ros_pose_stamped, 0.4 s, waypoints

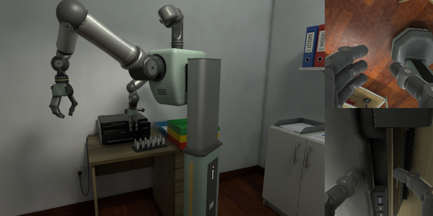R 585 -130 172, 46 -24 -86, -75 41 -52, 43, tips 0 -33 145, 23 103 129, 0 27 147, -23 102 130. L 376 468 370, -1 0 -100, 0 -100 0, 31, tips 0 25 145, 23 -23 146, 0 -24 147, -23 -23 146. Base. Camera -594 919 582, 62 -76 -19, -78 -63 -1
right_pose: {position: {x: 0.5849, y: -0.1298, z: 0.1715}, orientation: {x: -0.493, y: 0.828, z: -0.229, w: 0.140}}
right_gripper: {position: 0.0426}
right_thumb: {thumb_x: 0.0000, thumb_y: -0.0329, thumb_z: 0.1449}
right_index: {index_x: 0.0230, index_y: 0.1026, index_z: 0.1290}
right_middle: {middle_x: 0.0000, middle_y: 0.0274, middle_z: 0.1468}
right_ring: {ring_x: -0.0230, ring_y: 0.1021, ring_z: 0.1296}
left_pose: {position: {x: 0.3758, y: 0.4677, z: 0.3703}, orientation: {x: 1.000, y: 0.000, z: -0.003, w: 0.000}}
left_gripper: {position: 0.0306}
left_thumb: {thumb_x: 0.0000, thumb_y: 0.0246, thumb_z: 0.1450}
left_index: {index_x: 0.0230, index_y: -0.0234, index_z: 0.1464}
left_middle: {middle_x: 0.0000, middle_y: -0.0236, middle_z: 0.1468}
left_ring: {ring_x: -0.0230, ring_y: -0.0232, ring_z: 0.1464}
base: {forward: 0.0000, left: 0.0000, turn_left: 0.000}

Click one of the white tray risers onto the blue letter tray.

right_pose: {position: {x: 0.5610, y: -0.1154, z: 0.2002}, orientation: {x: -0.406, y: 0.873, z: -0.218, w: 0.157}}
right_gripper: {position: 0.0255}
right_thumb: {thumb_x: 0.0000, thumb_y: -0.0270, thumb_z: 0.1440}
right_index: {index_x: 0.0230, index_y: 0.1011, index_z: 0.1306}
right_middle: {middle_x: 0.0000, middle_y: 0.0192, middle_z: 0.1449}
right_ring: {ring_x: -0.0230, ring_y: 0.1008, ring_z: 0.1304}
left_pose: {position: {x: 0.3762, y: 0.4673, z: 0.3706}, orientation: {x: 1.000, y: 0.000, z: -0.003, w: 0.000}}
left_gripper: {position: 0.0304}
left_thumb: {thumb_x: 0.0000, thumb_y: 0.0251, thumb_z: 0.1446}
left_index: {index_x: 0.0230, index_y: -0.0231, index_z: 0.1464}
left_middle: {middle_x: 0.0000, middle_y: -0.0240, middle_z: 0.1467}
left_ring: {ring_x: -0.0230, ring_y: -0.0229, ring_z: 0.1463}
base: {forward: 0.0002, left: 0.0000, turn_left: 0.000}
